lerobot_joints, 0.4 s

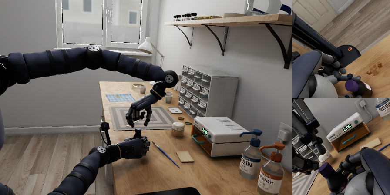R joints 30 -9 -60 73 -48 -31 144, 567 254 55, 37 90 -23, 93 -34 15, 36, tips 15 18 125, 21 69 126, 4 69 126, -12 69 122, -28 75 110. L joints 101 21 -123 47 130 -112 -161, 568 259 127, 0 0 -100, 100 -4 0, 39, tips 15 -20 124, 23 -74 126, 6 -74 125, -10 -40 66, -21 -39 60. Torso joints 612. Camera 371 -596 495, 24 93 -28, 97 -23 7
{"right_j1.pos": 29.6, "right_j2.pos": -9.2, "right_j3.pos": -59.8, "right_j4.pos": 73.2, "right_j5.pos": -48.2, "right_j6.pos": -31.1, "right_j7.pos": 144.5, "right_grip.pos": 37, "right_thumb_x.pos": 15.0, "right_thumb_y.pos": 18.4, "right_thumb_z.pos": 125.2, "right_index_x.pos": 21.0, "right_index_y.pos": 69.1, "right_index_z.pos": 126.1, "right_middle_x.pos": 4.2, "right_middle_y.pos": 68.8, "right_middle_z.pos": 125.9, "right_ring_x.pos": -12.3, "right_ring_y.pos": 68.6, "right_ring_z.pos": 121.8, "right_little_x.pos": -27.6, "right_little_y.pos": 75.0, "right_little_z.pos": 109.5, "left_j1.pos": 101.4, "left_j2.pos": 20.9, "left_j3.pos": -123.3, "left_j4.pos": 47.2, "left_j5.pos": 129.9, "left_j6.pos": -112.2, "left_j7.pos": -161.2, "left_grip.pos": 41, "left_thumb_x.pos": 15.1, "left_thumb_y.pos": -19.8, "left_thumb_z.pos": 124.3, "left_index_x.pos": 23.3, "left_index_y.pos": -74.3, "left_index_z.pos": 125.7, "left_middle_x.pos": 6.0, "left_middle_y.pos": -74.1, "left_middle_z.pos": 125.5, "left_ring_x.pos": -9.7, "left_ring_y.pos": -40.0, "left_ring_z.pos": 66.3, "left_little_x.pos": -21.5, "left_little_y.pos": -39.0, "left_little_z.pos": 59.9, "t1.pos": 611.7}

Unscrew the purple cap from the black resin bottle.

{"right_j1.pos": 31.4, "right_j2.pos": -8.2, "right_j3.pos": -62.8, "right_j4.pos": 72.1, "right_j5.pos": -49.3, "right_j6.pos": -32.2, "right_j7.pos": 149.1, "right_grip.pos": 18, "right_thumb_x.pos": 18.8, "right_thumb_y.pos": 60.2, "right_thumb_z.pos": 109.6, "right_index_x.pos": 20.4, "right_index_y.pos": 46.7, "right_index_z.pos": 118.5, "right_middle_x.pos": 4.2, "right_middle_y.pos": 58.8, "right_middle_z.pos": 121.4, "right_ring_x.pos": -12.4, "right_ring_y.pos": 58.9, "right_ring_z.pos": 119.9, "right_little_x.pos": -27.6, "right_little_y.pos": 65.0, "right_little_z.pos": 109.5, "left_j1.pos": 101.1, "left_j2.pos": 21.1, "left_j3.pos": -123.3, "left_j4.pos": 47.5, "left_j5.pos": 129.8, "left_j6.pos": -111.9, "left_j7.pos": -161.2, "left_grip.pos": 41, "left_thumb_x.pos": 15.0, "left_thumb_y.pos": -19.7, "left_thumb_z.pos": 124.3, "left_index_x.pos": 23.3, "left_index_y.pos": -74.2, "left_index_z.pos": 125.7, "left_middle_x.pos": 6.1, "left_middle_y.pos": -74.1, "left_middle_z.pos": 125.5, "left_ring_x.pos": -9.7, "left_ring_y.pos": -40.1, "left_ring_z.pos": 66.6, "left_little_x.pos": -21.3, "left_little_y.pos": -39.0, "left_little_z.pos": 60.0, "t1.pos": 612.0}
